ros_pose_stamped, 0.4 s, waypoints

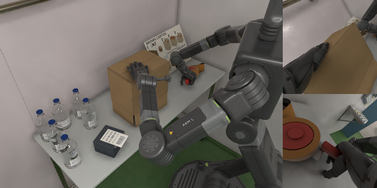R 312 -378 772, 2 1 -100, -99 -15 -2, 13, tips 12 2 123, 19 33 110, 5 26 88, -9 25 75, -19 28 80. L 473 6 1004, 28 -34 -90, -56 70 -45, 28, tips 51 -105 74, 27 -144 97, 5 -153 102, -18 -145 98, -40 -123 85. Base. Camera 47 846 1705, 35 -69 -64, -90 -44 -2
right_pose: {position: {x: 0.3121, y: -0.3776, z: 0.7718}, orientation: {x: -0.757, y: 0.653, z: -0.004, w: 0.009}}
right_gripper: {position: 0.0126}
right_thumb: {thumb_x: 0.0119, thumb_y: 0.0020, thumb_z: 0.1233}
right_index: {index_x: 0.0193, index_y: 0.0332, index_z: 0.1103}
right_middle: {middle_x: 0.0051, middle_y: 0.0260, middle_z: 0.0883}
right_ring: {ring_x: -0.0086, ring_y: 0.0252, ring_z: 0.0752}
right_little: {little_x: -0.0189, little_y: 0.0279, little_z: 0.0802}
left_pose: {position: {x: 0.4731, y: 0.0057, z: 1.0038}, orientation: {x: -0.325, y: 0.918, z: -0.215, w: 0.079}}
left_gripper: {position: 0.0280}
left_thumb: {thumb_x: 0.0509, thumb_y: -0.1054, thumb_z: 0.0741}
left_index: {index_x: 0.0270, index_y: -0.1436, index_z: 0.0970}
left_middle: {middle_x: 0.0045, middle_y: -0.1533, middle_z: 0.1019}
left_ring: {ring_x: -0.0178, ring_y: -0.1448, ring_z: 0.0976}
left_little: {little_x: -0.0400, little_y: -0.1225, little_z: 0.0850}
base: {forward: 0.0000, left: 0.0000, turn_left: 0.000}

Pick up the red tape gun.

right_pose: {position: {x: 0.3132, y: -0.3774, z: 0.7683}, orientation: {x: -0.758, y: 0.652, z: -0.001, w: 0.002}}
right_gripper: {position: 0.0070}
right_thumb: {thumb_x: 0.0022, thumb_y: 0.0089, thumb_z: 0.1232}
right_index: {index_x: 0.0193, index_y: 0.0341, index_z: 0.1084}
right_middle: {middle_x: 0.0057, middle_y: 0.0286, middle_z: 0.0784}
right_ring: {ring_x: -0.0086, ring_y: 0.0271, ring_z: 0.0702}
right_little: {little_x: -0.0158, little_y: 0.0268, little_z: 0.0733}
left_pose: {position: {x: 0.4724, y: 0.0081, z: 0.9903}, orientation: {x: -0.330, y: 0.922, z: -0.191, w: 0.069}}
left_gripper: {position: 0.0127}
left_thumb: {thumb_x: 0.0509, thumb_y: -0.1044, thumb_z: 0.0751}
left_index: {index_x: 0.0260, index_y: -0.1381, index_z: 0.1025}
left_middle: {middle_x: 0.0016, middle_y: -0.1448, middle_z: 0.1100}
left_ring: {ring_x: -0.0185, ring_y: -0.1411, ring_z: 0.1009}
left_little: {little_x: -0.0399, little_y: -0.1222, little_z: 0.0858}
base: {forward: 0.0002, left: 0.0000, turn_left: 0.000}
